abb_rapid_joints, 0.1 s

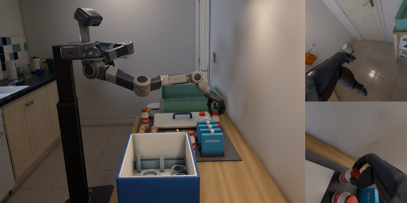R joints 28 76 -63 33 46 -57 25, 742 -357 128, 0 1 -100, 94 -33 0, 26, tips 15 24 124, 23 64 125, 6 67 125, -10 40 61, -21 39 55. L joints 41 103 84 99 -67 -97 -93, 162 628 273, 0 0 -100, -71 -71 0, 96, tips 15 12 123, 21 -106 124, 4 -106 125, -13 -107 122, -28 -104 102. Torso joints 641. Base. Camera 176 -1744 612, 14 95 -27, 99 -16 -4
T_ROB_R: MoveAbsJ [27.6,75.7,-63.4,32.9,45.6,-57.3,25.2], vmax, fine, tool0;
T_ROB_R: g_MoveTo 25.6;
T_ROB_R: Set_thumb [15.4,24.5,124.1];
T_ROB_R: Set_index [23.4,63.7,125.0];
T_ROB_R: Set_middle [6.1,66.6,124.8];
T_ROB_R: Set_ring [-9.8,39.6,60.7];
T_ROB_R: Set_little [-20.8,39.3,54.8];
T_ROB_L: MoveAbsJ [41.0,102.7,83.9,99.4,-66.6,-97.2,-92.8], vmax, fine, tool0;
T_ROB_L: g_MoveTo 96.0;
T_ROB_L: Set_thumb [15.1,12.0,123.1];
T_ROB_L: Set_index [21.1,-105.7,124.2];
T_ROB_L: Set_middle [4.0,-106.2,125.3];
T_ROB_L: Set_ring [-12.5,-106.9,121.6];
T_ROB_L: Set_little [-28.1,-104.4,102.2];
Set_torso [640.6];
Set_base [0.0,0.0,0.0];

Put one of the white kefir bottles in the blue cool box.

T_ROB_R: MoveAbsJ [27.8,76.0,-63.3,33.5,45.5,-57.9,25.4], vmax, fine, tool0;
T_ROB_R: g_MoveTo 10.8;
T_ROB_R: Set_thumb [16.7,43.5,118.8];
T_ROB_R: Set_index [22.3,54.5,122.2];
T_ROB_R: Set_middle [6.0,57.5,121.3];
T_ROB_R: Set_ring [-9.9,39.8,58.4];
T_ROB_R: Set_little [-20.8,39.3,53.2];
T_ROB_L: MoveAbsJ [41.1,102.7,83.9,99.4,-66.5,-97.2,-92.8], vmax, fine, tool0;
Set_base [-0.2,0.0,0.0];
